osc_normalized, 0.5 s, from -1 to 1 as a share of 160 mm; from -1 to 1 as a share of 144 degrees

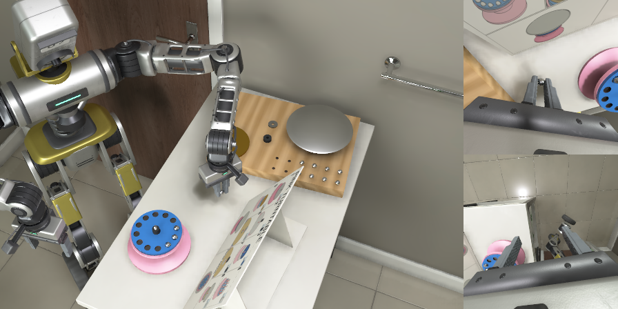R 443 -210 173, 0 0 -100, -74 -68 0, 82. L 488 261 104, 0 0 -100, -6 -100 0, 14. Base. Camera 1226 -179 1307, -53 34 -77, 55 84 -1

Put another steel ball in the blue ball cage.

[0.000, 0.000, 0.000, 0.000, 0.000, 0.000, -0.50, -0.022, -0.743, 0.095, 0.000, 0.000, 0.000, 0.83, 0.000, 0.000, 0.000]
